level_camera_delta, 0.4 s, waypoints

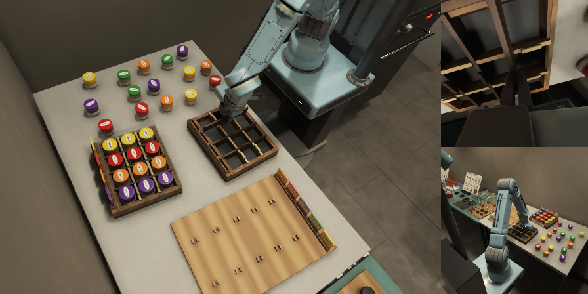R 99 799 631, -8 99 12, -53 -14 83, 5. Base. Camera 861, 8 84 54, 100 -9 0

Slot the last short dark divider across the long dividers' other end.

R500502500500500500495 B500500500
